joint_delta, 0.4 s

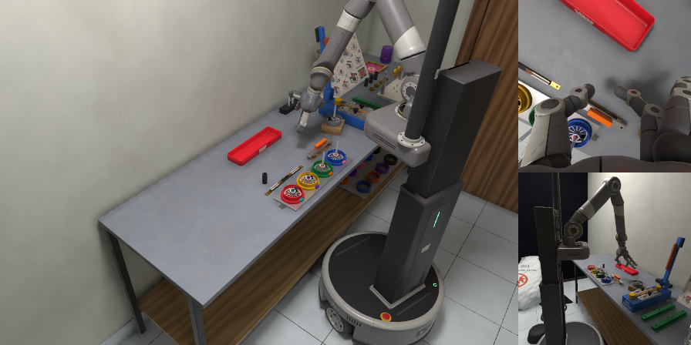R joints -3 36 19 127 -36 7 90, 501 192 933, 19 19 -96, 75 -66 2, 34, tips 0 -29 176, 30 120 161, 0 27 178, -30 124 157. Torso joints 876. Base. Camera -777 1211 1949, 66 -41 -62, -53 -85 0

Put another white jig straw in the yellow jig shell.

R452537389382572537634501t500500500i500505496m500500500r500500500 B500500500
